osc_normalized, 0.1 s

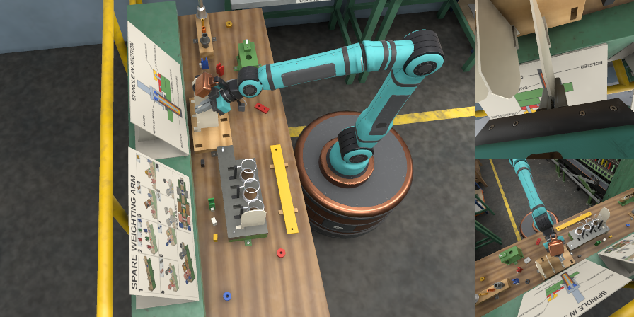R 655 -313 993, 75 -33 -57, 41 91 0, 3. Camera 975 458 2227, -24 -38 -89, -85 53 0

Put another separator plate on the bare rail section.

[0.008, 0.052, 0.109, 0.000, 0.000, 0.000, 1.00]
